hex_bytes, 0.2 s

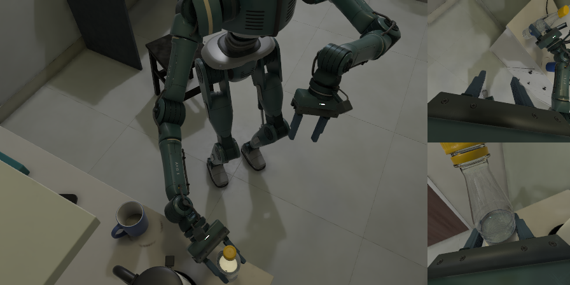R 41 884 185, 68 35 -65, -69 0 -72, 56. L 230 708 482, -20 90 -39, -97 -23 -4, 55. Camera 1787, -1 84 55, 100 1 0

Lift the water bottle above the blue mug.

8C46F47AE81282D7958978308267FB8337E4897801
